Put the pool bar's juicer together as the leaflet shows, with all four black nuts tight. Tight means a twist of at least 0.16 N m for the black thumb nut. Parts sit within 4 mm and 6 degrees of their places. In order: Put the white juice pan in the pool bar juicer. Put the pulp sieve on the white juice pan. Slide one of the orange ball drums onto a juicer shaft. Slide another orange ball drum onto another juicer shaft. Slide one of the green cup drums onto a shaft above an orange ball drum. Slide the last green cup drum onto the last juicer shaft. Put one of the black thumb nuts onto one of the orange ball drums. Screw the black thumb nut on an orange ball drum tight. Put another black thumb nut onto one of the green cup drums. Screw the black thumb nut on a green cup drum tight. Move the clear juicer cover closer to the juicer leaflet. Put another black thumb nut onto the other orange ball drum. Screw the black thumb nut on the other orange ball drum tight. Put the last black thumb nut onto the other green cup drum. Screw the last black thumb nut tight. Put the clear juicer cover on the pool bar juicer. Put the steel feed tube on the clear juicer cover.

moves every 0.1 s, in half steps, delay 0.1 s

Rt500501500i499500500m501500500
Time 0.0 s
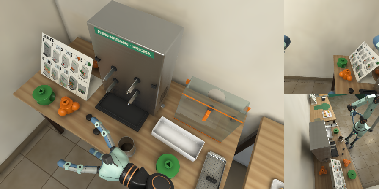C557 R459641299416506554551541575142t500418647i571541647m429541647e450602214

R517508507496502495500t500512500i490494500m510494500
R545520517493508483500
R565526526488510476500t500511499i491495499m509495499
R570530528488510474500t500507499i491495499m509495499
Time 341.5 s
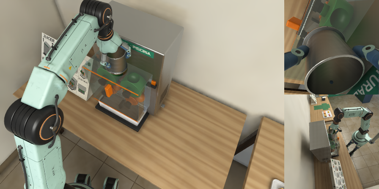C557 R475650398508597524552476582080t500451646i541523646m458523646e436611306

R504512499
R511502501502500499500
R505502503502500493500
R493502498504500489500
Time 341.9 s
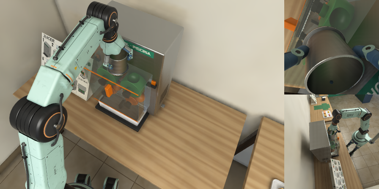C557 R477652398507597524552476582080t500451646i541523646m458523646e437611306

R487504498504500489500
R490504498502500490500
R494504500
hold
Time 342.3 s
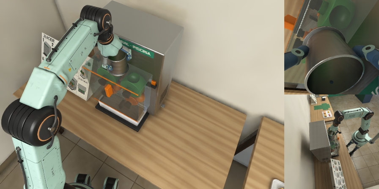C557 R475654398515595526550470582080t500451646i541523646m458523646e434609302

hold
R500502500
R500506500
R501506502
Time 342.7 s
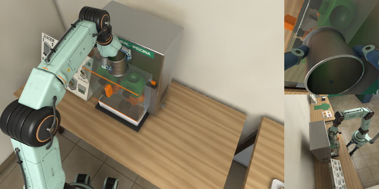C557 R475654398515595526550470582080t500451646i541523646m458523646e434609302

R501504502
hold
R500502503
hold
Ri461485487m539486487
R500504503t500515498i471487492m531489492
Rt500505500i489496499m511496499
R500502503t500499500i501500500m499500500
Rt500497500i503502500m498502500
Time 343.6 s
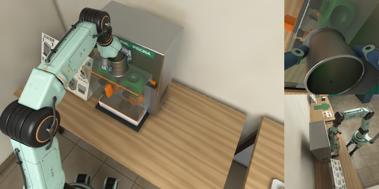C557 R475655398515595526550470581082t500450647i542523646m457523646e433609302

Rt500495500i504503500m497503500
Rt500487500i513508500m489508500
Rt500487500i511507500m489508500
Rt500494500i507505500m493505500
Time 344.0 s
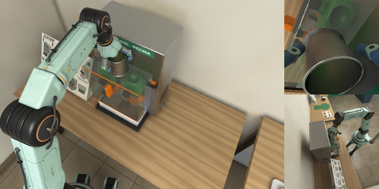C557 R475655399515595526550470582100t500440647i550528647m450528647e434609302

Rm498501500
Rt500503500
R500498500
Rt500501500m501500500
R500496500
R500490500
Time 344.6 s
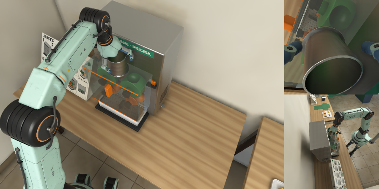C557 R475655399515595526550470581108t500438647i554531647m446531647e434609302

R502486499
hold
R500498500
hold
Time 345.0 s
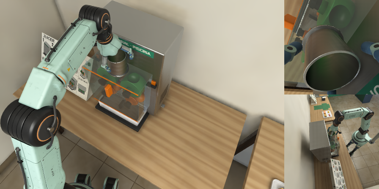C557 R475653398515595526550470582108t500438647i554531647m446531647e434609303

hold
R502464496
R504432486
R512444456
R523472425
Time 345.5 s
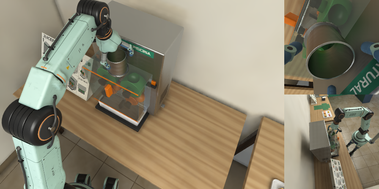C557 R476644396515595526549470582108t500438647i554531647m446531647e434609301

R528488406
R528498403
R528502406
R529502404
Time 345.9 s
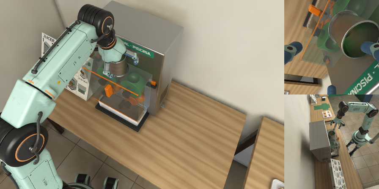C557 R482641375515595527549469581108t500438647i554531647m446531647e427604286

R528500403
R528500403
R528502406
R526502413
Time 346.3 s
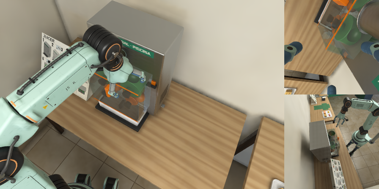C557 R488641357515595527549469581108t500438647i554531647m446531647e420602278

R517500443
R506500482
hold
R500500503498500501500
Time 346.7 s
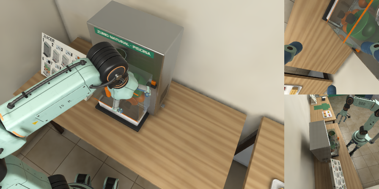C557 R492641344516595527549469581108t500438647i554531647m446531647e414602276

hold
hold
hold
hold
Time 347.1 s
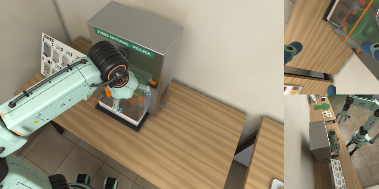C557 R492641344515595526549470581108t500438647i554531647m446531647e415602276

hold
hold
hold
hold
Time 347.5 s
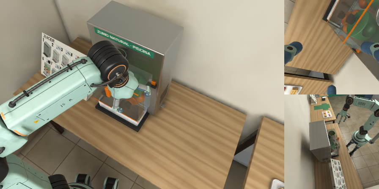C557 R492641344515595526550470582108t500438647i554531647m446531647e415602276

hold
hold
hold
hold
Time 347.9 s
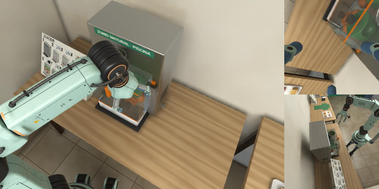C557 R492641344515595526550470582108t500438647i554531647m446531647e415602276

done
